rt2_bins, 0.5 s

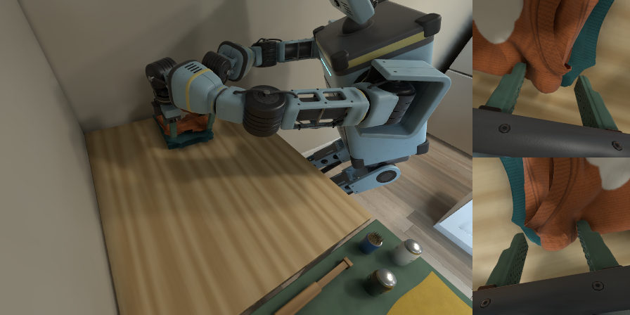R 582 122 73, 18 -1 -98, 59 -80 12, 57. L 694 198 72, 7 -11 -99, -60 79 -13, 57. Base. Camera 439 807 536, 1 -73 -68, -99 -9 8

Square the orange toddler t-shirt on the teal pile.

0 131 126 142 131 130 129 159 130 125 142 131 132 128 160 128 128 128
